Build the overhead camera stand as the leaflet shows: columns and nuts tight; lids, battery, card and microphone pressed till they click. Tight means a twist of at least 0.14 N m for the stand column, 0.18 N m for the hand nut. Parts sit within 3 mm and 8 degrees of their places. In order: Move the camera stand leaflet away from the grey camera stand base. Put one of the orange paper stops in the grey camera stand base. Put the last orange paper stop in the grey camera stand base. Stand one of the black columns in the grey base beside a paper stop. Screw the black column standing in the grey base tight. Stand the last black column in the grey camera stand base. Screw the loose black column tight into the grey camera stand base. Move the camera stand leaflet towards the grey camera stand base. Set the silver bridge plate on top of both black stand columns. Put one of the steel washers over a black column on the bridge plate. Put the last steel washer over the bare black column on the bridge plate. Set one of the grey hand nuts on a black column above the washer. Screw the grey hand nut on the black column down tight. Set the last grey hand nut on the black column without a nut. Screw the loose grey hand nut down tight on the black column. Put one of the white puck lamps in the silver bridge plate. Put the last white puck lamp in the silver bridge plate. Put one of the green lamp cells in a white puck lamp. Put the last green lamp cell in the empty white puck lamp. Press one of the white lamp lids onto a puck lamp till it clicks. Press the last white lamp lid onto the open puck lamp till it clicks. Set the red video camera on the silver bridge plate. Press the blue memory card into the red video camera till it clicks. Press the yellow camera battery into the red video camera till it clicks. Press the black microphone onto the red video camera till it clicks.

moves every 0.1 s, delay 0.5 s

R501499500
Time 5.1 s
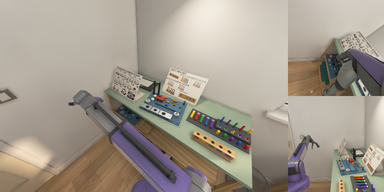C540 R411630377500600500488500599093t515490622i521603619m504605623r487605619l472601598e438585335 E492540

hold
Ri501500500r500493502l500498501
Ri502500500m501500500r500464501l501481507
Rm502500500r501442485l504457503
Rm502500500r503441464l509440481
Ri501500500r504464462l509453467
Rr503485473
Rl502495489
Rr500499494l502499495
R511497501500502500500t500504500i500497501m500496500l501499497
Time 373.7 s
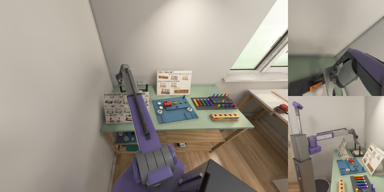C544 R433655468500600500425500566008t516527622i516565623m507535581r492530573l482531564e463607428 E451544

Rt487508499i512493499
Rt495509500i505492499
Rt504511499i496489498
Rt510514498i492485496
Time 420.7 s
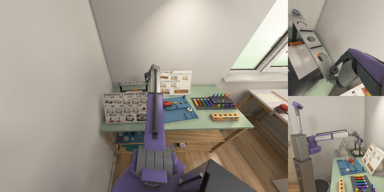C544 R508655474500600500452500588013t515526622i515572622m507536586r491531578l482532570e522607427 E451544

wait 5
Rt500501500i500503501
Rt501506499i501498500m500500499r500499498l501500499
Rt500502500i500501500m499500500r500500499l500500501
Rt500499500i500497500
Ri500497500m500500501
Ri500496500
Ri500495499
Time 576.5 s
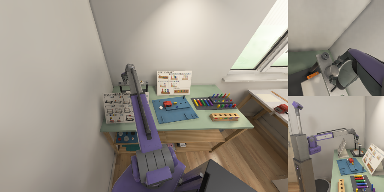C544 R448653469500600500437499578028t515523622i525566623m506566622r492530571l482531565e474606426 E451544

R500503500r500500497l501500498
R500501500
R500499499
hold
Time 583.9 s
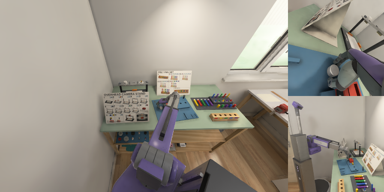C544 R545704420500600500407500536045t515517622i524577623m506577623r491532578l482532570e562649391 E451544

Rt500505500i500496500m500495500
Rt500502500i500499500m500499500
Rt500511497i499496499m500496498r500499498l501500499
Rt501520494i498491498m499492496r500499496l501499496
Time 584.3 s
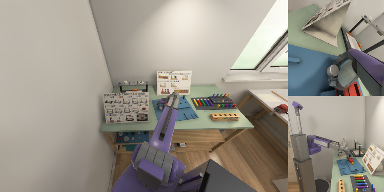C544 R545704420500600500407500536036t515520622i524571623m506571623r491532578l482532570e562649391 E451544

Rt502525491i498488497m499488495l502499496
Rt502523492r500499496l502499496
Rt502523492i499486497m500487496r500499496l502500496
Rr500499496l501499496
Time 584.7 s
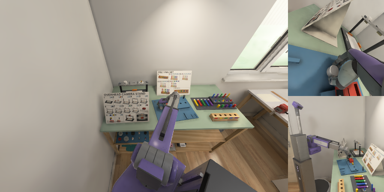C544 R545704420500600500407500536032t515522622i524568623m506568623r491532578l482532570e562649391 E451544

Rr500499496l501499496
Rr500499496l500500497
Rt503524492r500499496l500500498
R499498499r500499496l500500498
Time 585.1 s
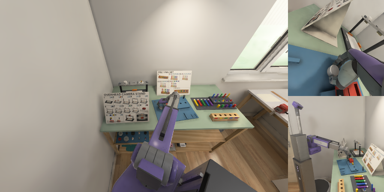C544 R545704420500600500407500536029t515524621i524568623m506567622r491530574l483531565e562649391 E451544

R499489500500501500500r500500496l500501498
R496480500500502500500r500500496
R486470502500505500500
R474466505500507500500r500500497
R463464509500509500500
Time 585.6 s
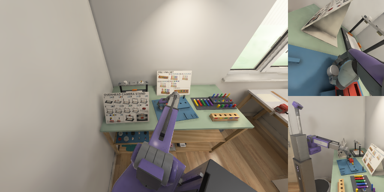C544 R545704420500600500407500536028t515524622i525567623m506567623r492529569l484530559e562649391 E451544

R458465512500510500500
R458465519500511500500
R462464525500510500500
R466465529501510501500
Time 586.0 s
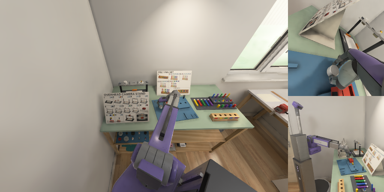C544 R543697420500600500408500539028t515524622i525567623m506567623r492529566l483531557e560643390 E451544

R468464532501510501500
R471464534500510500500
R472464536500510500500
R473464537501510500500
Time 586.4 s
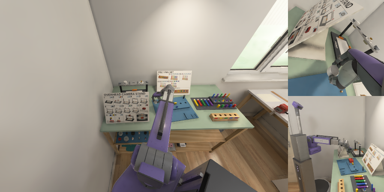C544 R527683426500600500414501552028t515524622i525567623m506567623r492529565l483531556e545630391 E451544

R475465536501510501500
R475465537501510501500
R475465537501510500500
R475466539501511500500
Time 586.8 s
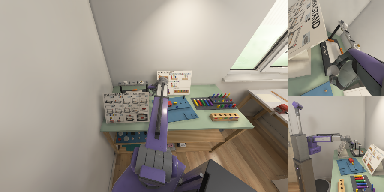C544 R514668438500600499422501563028t515524622i525567623m506567623r492529565l483531556e533618400 E451544

R475470538501511500500
R477483533501511500500
R482499525501511500500
R491512513501508500500
